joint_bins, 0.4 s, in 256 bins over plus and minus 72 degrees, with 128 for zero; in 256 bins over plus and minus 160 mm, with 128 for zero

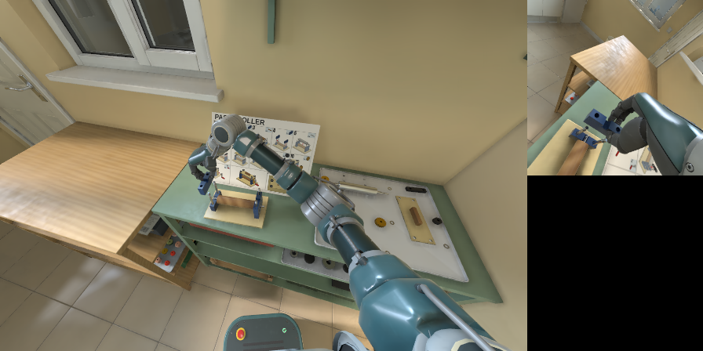R joints 58 5 -51 82 62 -79 -19, 546 168 158, 0 2 -100, 23 97 2, 13, tips 15 32 124, 23 60 125, 6 60 125, -10 43 56, -22 42 51. Torso joints 721. Base. Head -3 48. Camera 133 -6 620, 66 -4 -75, -6 -100 0

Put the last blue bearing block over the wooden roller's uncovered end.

127 130 130 129 131 128 125 1 128 128 128 128 128 128 128 128 128 128 128 128 128 128 128 128 128 128 128 128 128
